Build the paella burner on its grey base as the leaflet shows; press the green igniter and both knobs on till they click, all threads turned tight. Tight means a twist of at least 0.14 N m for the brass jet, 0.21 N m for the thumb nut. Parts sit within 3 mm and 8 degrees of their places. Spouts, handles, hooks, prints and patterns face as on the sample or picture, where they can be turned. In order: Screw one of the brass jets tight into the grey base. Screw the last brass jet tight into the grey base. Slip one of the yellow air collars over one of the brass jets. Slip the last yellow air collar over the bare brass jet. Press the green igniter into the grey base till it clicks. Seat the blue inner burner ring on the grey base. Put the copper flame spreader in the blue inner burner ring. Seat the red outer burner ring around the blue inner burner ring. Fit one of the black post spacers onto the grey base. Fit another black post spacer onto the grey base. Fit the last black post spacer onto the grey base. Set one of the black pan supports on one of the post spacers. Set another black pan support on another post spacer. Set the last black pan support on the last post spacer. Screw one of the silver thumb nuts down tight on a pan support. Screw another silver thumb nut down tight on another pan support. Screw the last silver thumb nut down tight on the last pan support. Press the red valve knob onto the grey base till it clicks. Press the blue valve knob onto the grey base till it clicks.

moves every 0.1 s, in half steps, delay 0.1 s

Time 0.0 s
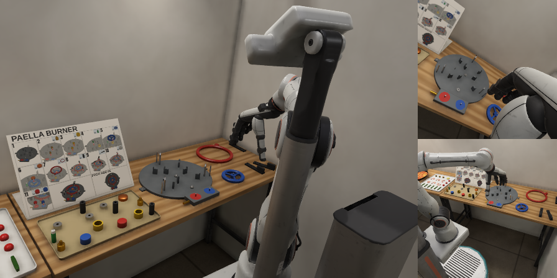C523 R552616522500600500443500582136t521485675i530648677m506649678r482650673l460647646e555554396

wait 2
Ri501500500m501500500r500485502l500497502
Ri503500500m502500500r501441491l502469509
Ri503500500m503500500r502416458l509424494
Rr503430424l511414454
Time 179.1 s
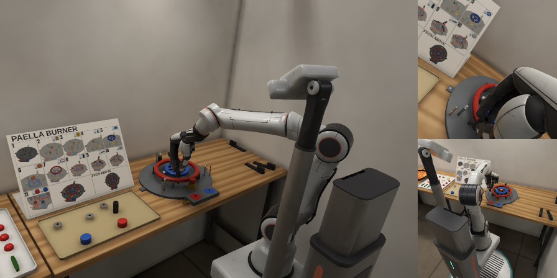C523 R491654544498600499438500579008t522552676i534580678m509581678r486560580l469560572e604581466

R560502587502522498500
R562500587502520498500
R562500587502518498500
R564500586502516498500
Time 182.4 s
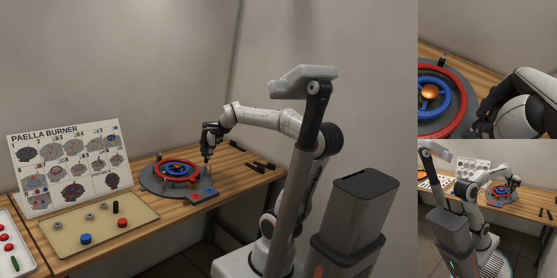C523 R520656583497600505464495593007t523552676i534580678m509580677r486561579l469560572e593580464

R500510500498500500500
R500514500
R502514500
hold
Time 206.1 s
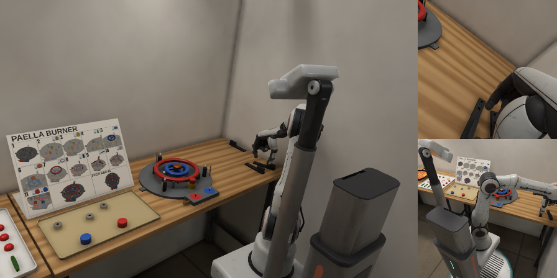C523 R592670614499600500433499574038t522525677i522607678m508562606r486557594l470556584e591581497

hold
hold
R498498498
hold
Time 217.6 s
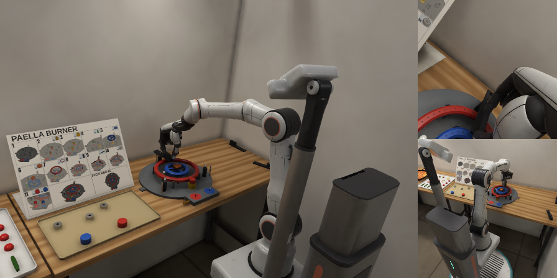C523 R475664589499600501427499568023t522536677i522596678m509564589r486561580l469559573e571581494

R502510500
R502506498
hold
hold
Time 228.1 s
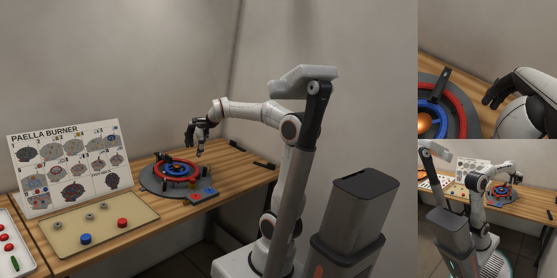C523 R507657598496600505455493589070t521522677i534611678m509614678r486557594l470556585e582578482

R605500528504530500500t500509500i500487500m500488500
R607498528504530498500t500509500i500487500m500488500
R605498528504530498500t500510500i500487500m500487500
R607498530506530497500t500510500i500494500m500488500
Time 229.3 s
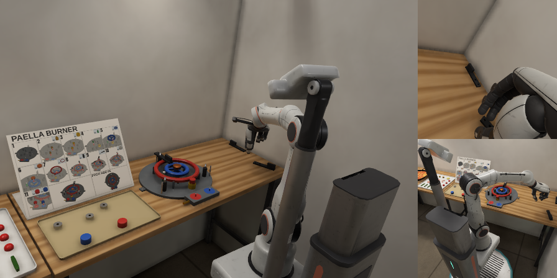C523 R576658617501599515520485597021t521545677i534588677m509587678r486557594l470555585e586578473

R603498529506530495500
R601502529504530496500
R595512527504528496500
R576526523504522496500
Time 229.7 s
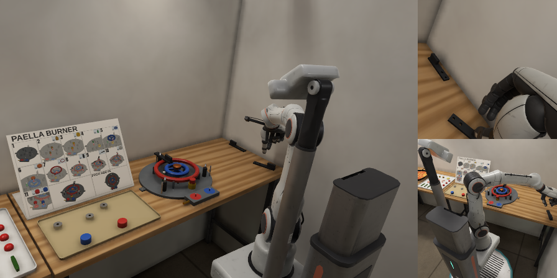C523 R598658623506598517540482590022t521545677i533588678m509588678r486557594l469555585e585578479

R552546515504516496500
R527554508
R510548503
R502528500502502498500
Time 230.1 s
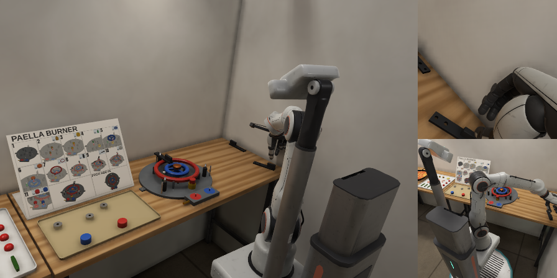C523 R608668626509598518548480586022t521545677i533588678m509588678r486557594l469555585e585579485

hold
R498502500
hold
hold
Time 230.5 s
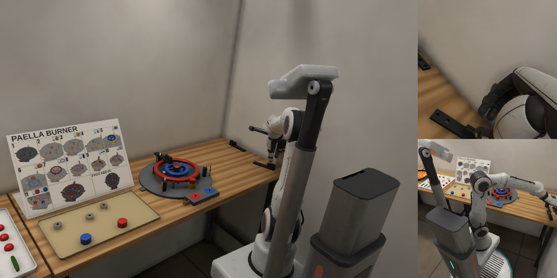C523 R608670626510598518548480585022t521545677i533588678m509588678r486557594l469555585e585579487

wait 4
R500508498
R500520496
R502536496
R502544496t500503500i500499500m500497500
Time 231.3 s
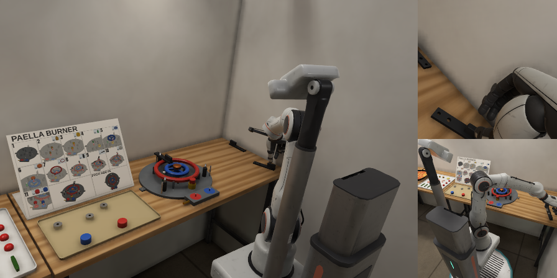C523 R608673626510598518548480585022t521545677i533588678m509588678r486557594l469555585e585579488

R500538498t500506500i500497500m500495500
R500522500i500497500m500495500
R500512498t500505500i500496500m500495500
Rt500500499i500496501m500495500
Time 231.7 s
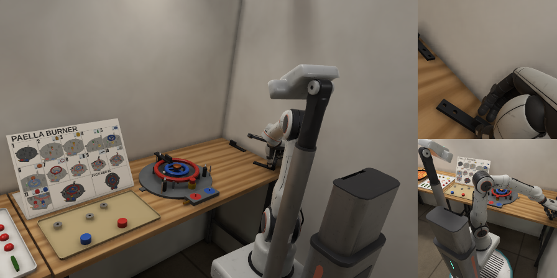C523 R608680626510598518548480585014t521549677i533585678m509584678r486557594l469555585e585579490

Rt500499500m500499500
Ri500495500
Ri500493499
Rt500501499i500498499m500499499
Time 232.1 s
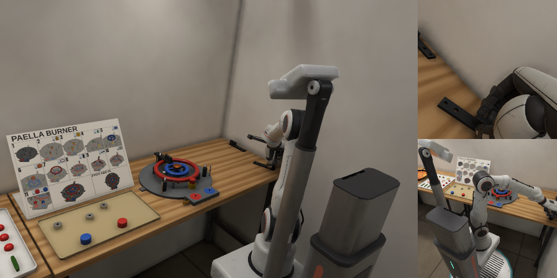C523 R608681626510598518548480585011t521549677i533581679m509581678r486557594l469555585e585579491

Rt501513497i499495498m499494498r500500498l501500498
Rt502524492i498490496m499489495r500500496l501501496
R500496500t503530489i497486495m499486494r500500496
R500486500r500500496l501501496
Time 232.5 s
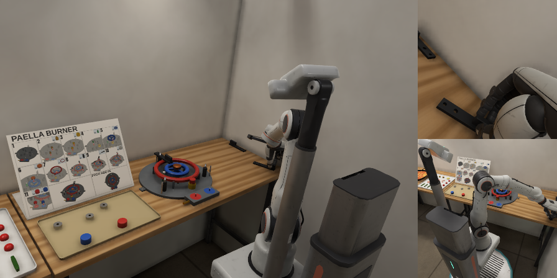C523 R608681626510598518548480585007t521551676i534580678m509580678r486557592l470556583e585579491

R500472500t503529489i497485495m499486494r500500496l501501496
R500446498i497485494r500500496
R498424498500498500500r500501496l500501497
R493410495500496500500i497486494r500501496l500501497
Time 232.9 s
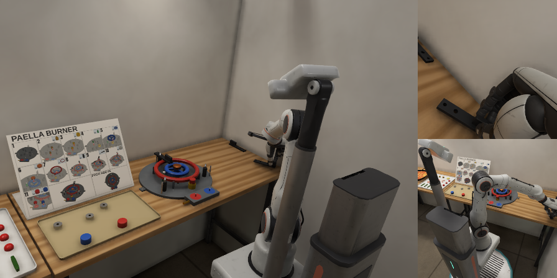C523 R608675626510598518548480585006t521551676i534578678m509579677r486557587l470557578e585579488

R485412489498494500500
R462430477498484502500r499501496l500501497
R439454465498474502500
R422476455498468502500
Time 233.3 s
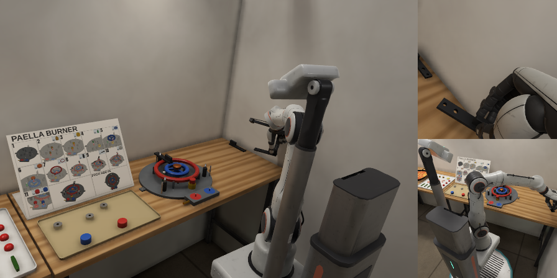C523 R602657622508598518541480589006t521551677i534578678m509579677r486559582l469559574e585578477

R411490450496464502500r500502498l500501498
R409500450496462502500
R407500448496460502500
R409500448496462502500
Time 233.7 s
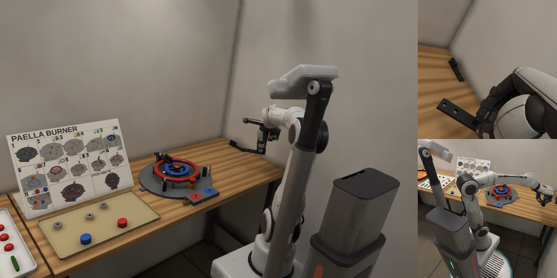C523 R585655613504598518519482597006t521551677i534578678m509579677r486560580l469560572e585579467

R409500450494462503500
R405500449494460503500
R405498449494460503500
R407500448494462503500
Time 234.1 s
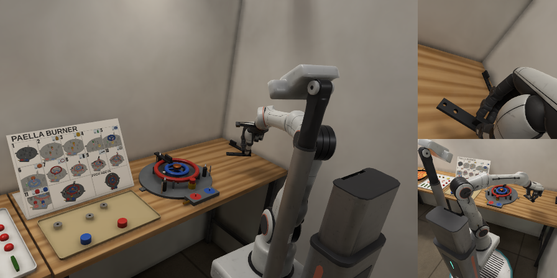C523 R565655603500599516490484598006t521551677i534578678m509579677r486560580l469560572e588580459

R405500450494462503500
R405500449494460503500
R407500448494460503500
R407500448494462503500
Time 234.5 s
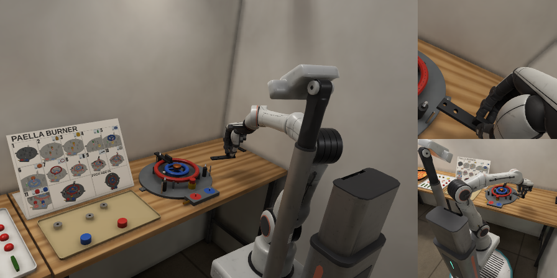C523 R545655592497599513463487592006t521551677i534578678m509579677r486560580l469560572e591581457

R407500450496462502500
R405500450496460502500
R405500450496462500500
R407500450494462501500
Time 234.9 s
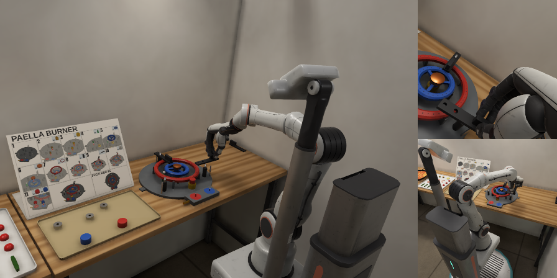C523 R524655581495599509438489578006t521551677i534578678m509579677r486560580l469560572e593581459

R407502448494462501500
R409500450496462502500
R407500450496462500500
R409500452496464500500
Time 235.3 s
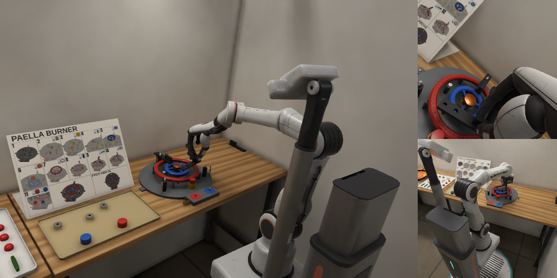C523 R504655570494600506418492557006t521551677i534578678m509579677r486560580l469560572e593579466

R415502454496466500500
R432502462496472500500
R445504471496478500500
R468510483496486502500
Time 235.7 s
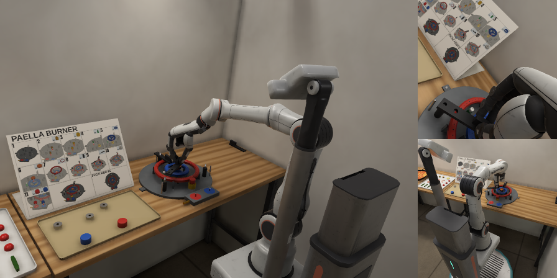C523 R486655561496600503407495535006t521551677i534578678m509579677r486560580l469560572e588578474

R487516493498494502500
R498514498
hold
hold
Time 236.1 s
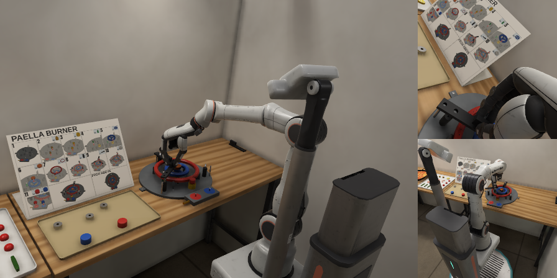C523 R481658558495600502404495529006t521551677i534578678m509579677r486560580l469560572e586578477

hold
hold
R502500500500500504500
R500504500501498506500
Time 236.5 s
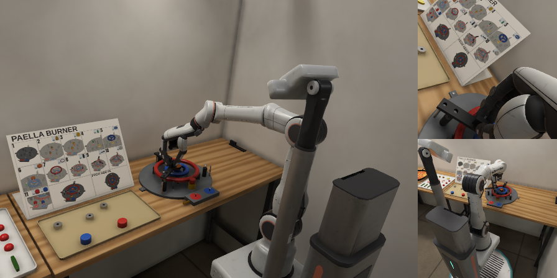C523 R481658558495600502405494529006t521551677i534578678m509579677r486560580l469560572e586578477

R500506498501498510500
R500510498499498512500
R502510500
R500510500500500504500
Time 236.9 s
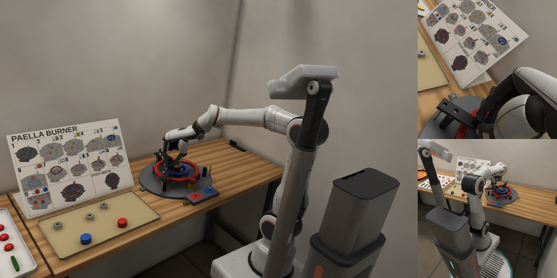C523 R480660558488599502405488528006t521551677i534578678m509578677r486560580l469560572e587578476

R500508500
R502506500500500502500
hold
hold
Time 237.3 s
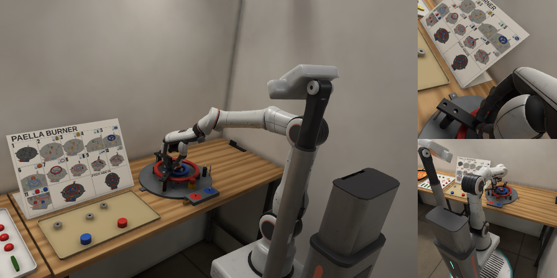C523 R480662558486599502405486528006t521551677i534578678m509578677r486560580l469560572e587578476

hold
R502502500
R502508500
R502514500
R500512500
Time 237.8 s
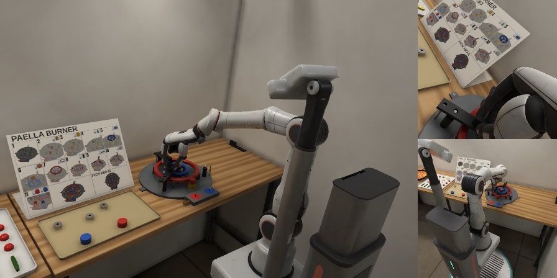C523 R480664558486599502405486528006t521551677i534578678m509578677r486560580l469560572e586578476

R500510500
R502506498
hold
R502498500
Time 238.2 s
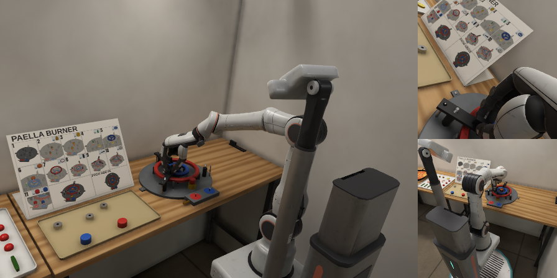C523 R480666558486599502405486528006t521551677i534578678m509579677r486560580l469560572e586578477

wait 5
R504498500t504530488i497487495m499487493r499501499
hold
hold
hold
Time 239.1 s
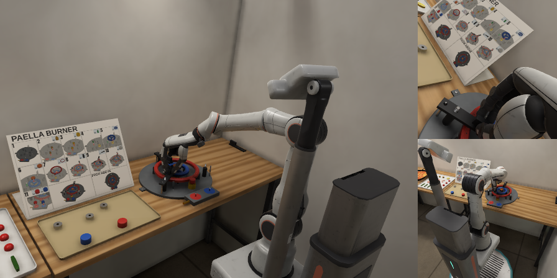C523 R480667558486599502405486528006t521551676i533578678m509578677r485561579l469560572e586578477

Rt502515495i499493498m500493497
Rt500499500i500499500m500499500
Ri500501500m500501500
Rt500499500i500502500m500502500
Rt500499500i500502500m500503500
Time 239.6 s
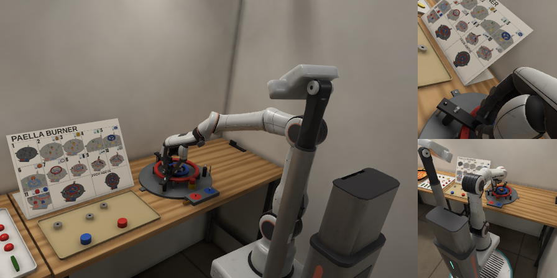C523 R480666558486599502405486528010t521548677i534580678m509580678r485561579l469560572e586578477

Rt500498500i500503500m500503500
Rt500496500i500506500m500505500r500498505l501498505
Rt500498500m500505500l500499505
Rr500498510l501497508
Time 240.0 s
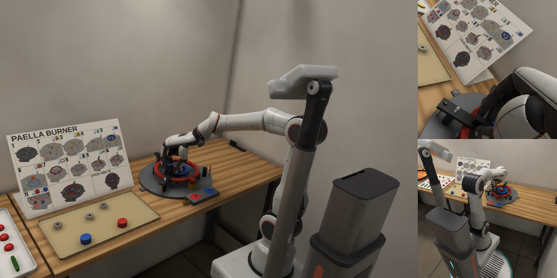C523 R480666558486599502405486528018t521546677i534585678m509584677r485559582l469559574e586578477

Rr500498507l500499505
R500496500r500500505l500500502
R500492500r500500503l501499504
R502486500r500500503
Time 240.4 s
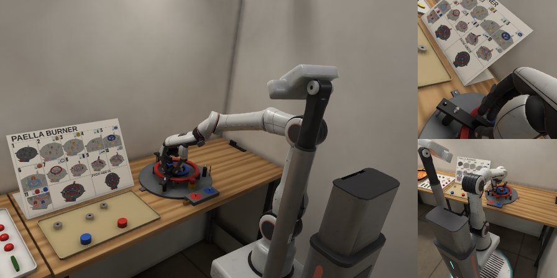C523 R480666558486599502405486528020t521545677i534587678m509587678r486558590l469557581e586578477

R502478500l501498504
R502470500r500499502
R502474500
R502482500
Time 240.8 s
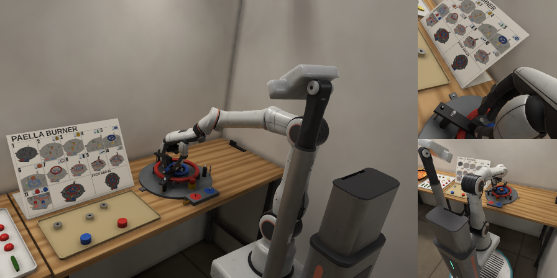C523 R480661558486599502405486528020t521545677i534587678m509587678r486557593l469555585e587578476

hold
R500496500
hold
hold
Ri500501500
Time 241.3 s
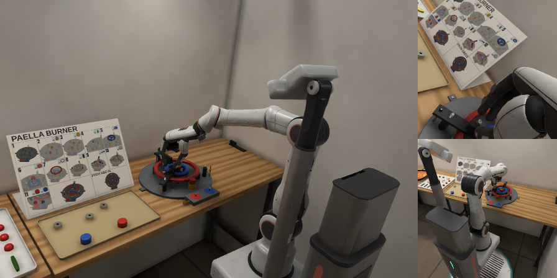C523 R480660558486599502405486528020t521545677i534587678m509587678r486557594l469555585e587578475

Rt500494501i500510502m500496497
Rt499476503i497529504m498481480
Rt500455502i496547502m499475454
Rt501450498i492548496m500483442
Rt501462495i492532494m502495457
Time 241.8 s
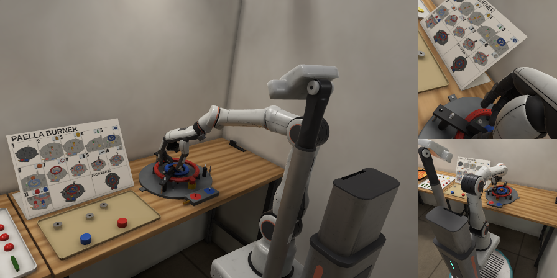C523 R480660558486599502405486528049t521522680i532617683m507567654r486557594l469555585e587578475

Ri492514495m501499479
Rm501499491
Rm500500494
hold
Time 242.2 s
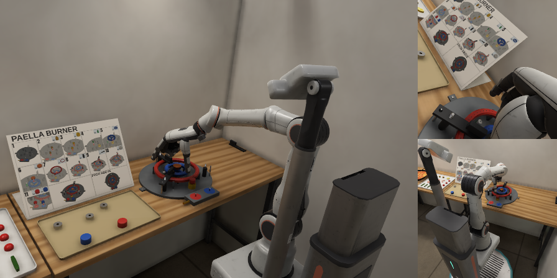C523 R480660558486599502405486528099t522485675i522648676m509561610r486557594l469555585e587578475

R502498500t500502501i500491502
R502490502t500507501i500485502
R505482506t500511501i500483501
R516484523504502498500t500514501i500487500
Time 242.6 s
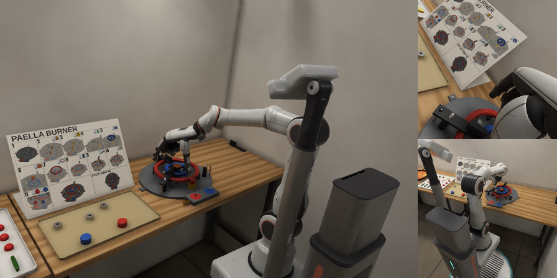C523 R480659559486599502405486528093t521486676i522640678m509562606r486557594l469555585e587578475

R530494545506506495500i500488500
R542498566508510495500i500486500
R550500580510510495500t500503498i500487500
R552500586511510493500t500508499i500488500
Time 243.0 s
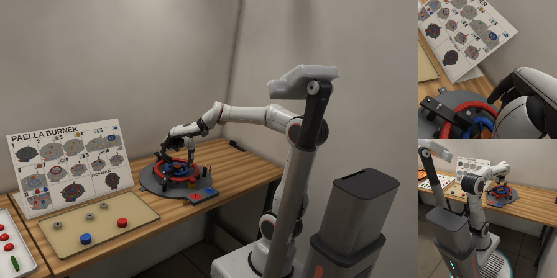C523 R486657568489599506406487531070t522501677i522621678m509562606r486557594l469555585e586578476

R552500586511512493500t500511500i500495500
R552498586513512493500t500512500i500495500
R554498585513512493500t500512500i500496500
R552498586511512491500t500511500
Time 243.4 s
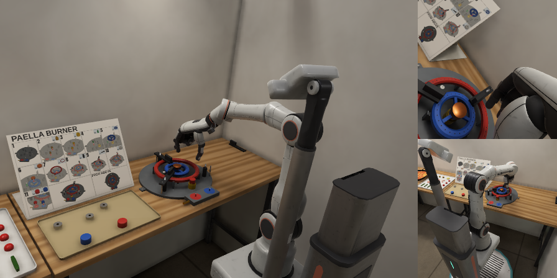C523 R498657587494599515408489538054t522511677i522611678m509562606r486557594l469555585e583578481

R552498588511512491500t500504500i499500500
R552500588513512491500t500505500i500492500m500500498r500500499l501501499
R552500586513512491500t500501500i500499500m500501500r500501500l501500500
R552498586511512491500t499505500
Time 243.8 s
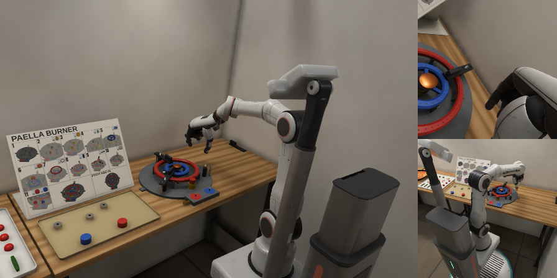C523 R510657606502598522411491545042t522521677i521607678m509562605r486557594l469555584e581579488

R554498587511512491500m500500501r500500501
R552500588511512491500t500503500
R552500588513512491500
R552500588513512491500
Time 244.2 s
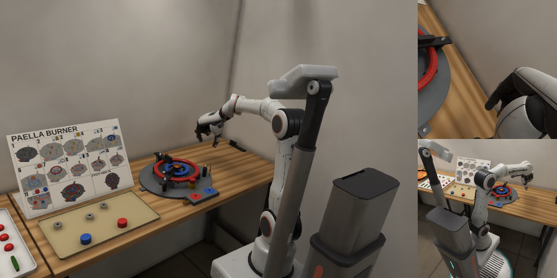C523 R521657625510596528415494552038t521525677i522607678m509562606r486557594l470555585e578581497

R552498586511512491500
R550498586511512489500
R550498588511512489500
R550498588511510491500
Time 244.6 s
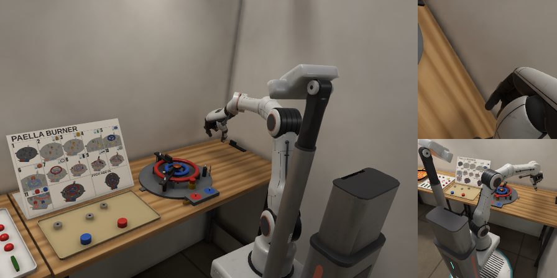C523 R534658645519593533420496559038t521525677i522607678m509562605r486557594l470555585e577584509

R550498586511510491500
R548498586511512489500
R550498588511512489500
R550500586511512489500
